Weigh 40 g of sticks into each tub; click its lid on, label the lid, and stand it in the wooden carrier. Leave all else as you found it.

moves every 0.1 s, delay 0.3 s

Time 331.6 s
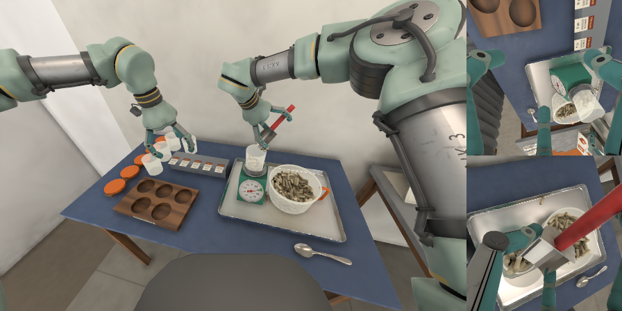C540 R531578376551578535555502416088t500489647i567541645m446542645e554513312 L453580351515598510487491599096t500556647i548472647m451472647e392525298 E500540

hold
hold
hold
hold
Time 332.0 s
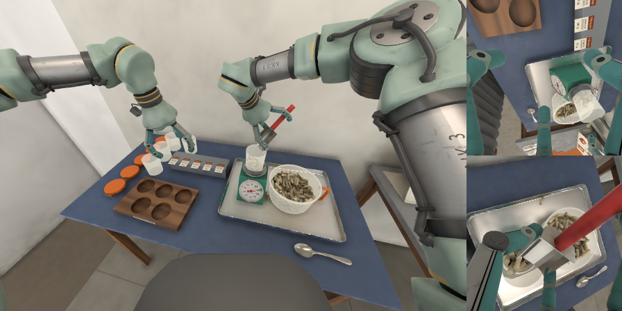C540 R531578376551578535555502416088t500489647i567541645m446542645e554513312 L453580351515598510487491599096t500556647i548472647m451472647e392525298 E500540

hold
hold
hold
hold
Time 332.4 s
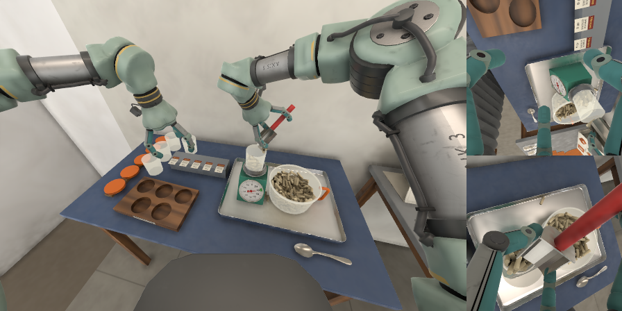C540 R531578376551578535555502416088t500489647i567541645m446542645e554513312 L453580351515598510487491599096t500556647i548472647m451472647e392525298 E500540

hold
hold
hold
hold
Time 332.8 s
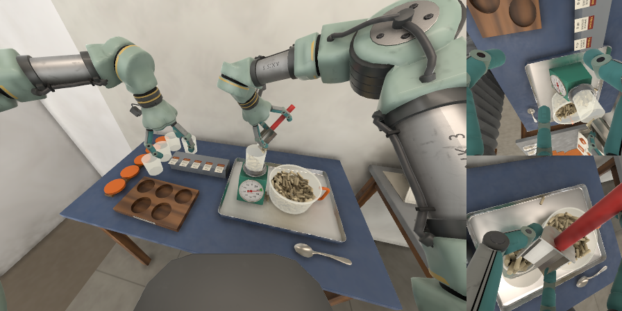C540 R531578376551578535555502416088t500489647i567541645m446542645e554513312 L453580351515598510487491599096t500556647i548472647m451472647e392525298 E500540

hold
hold
hold
hold
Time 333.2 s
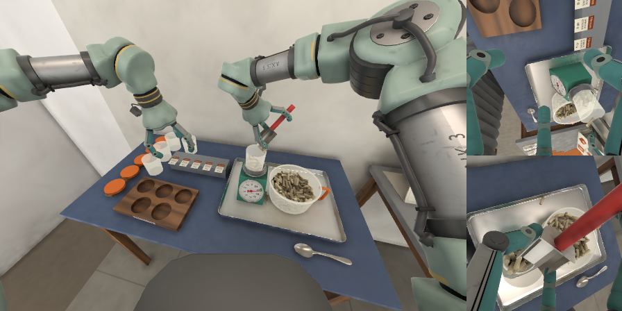C540 R531578376551578535555502416088t500489647i567541645m446542645e554513312 L453580351515598510487491599096t500556647i548472647m451472647e392525298 E500540

hold
hold
hold
hold
